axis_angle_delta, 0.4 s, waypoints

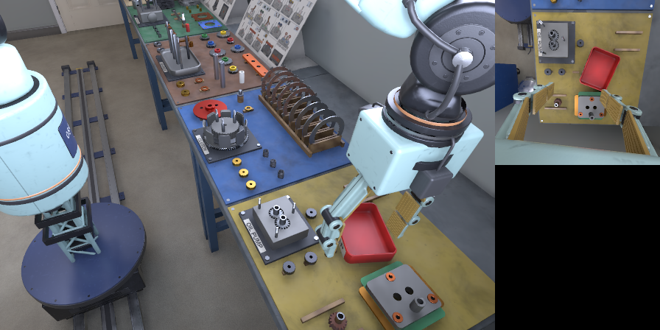R 649 -741 126, -2 2 -100, 99 -11 -2, 122. Camera 344 -944 584, 29 66 -69, 92 -40 0

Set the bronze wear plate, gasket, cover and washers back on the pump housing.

position: 4.8 -7.8 -4.0; rotation: -0.19 -0.14 0.97 6.6; gripper: 14.4
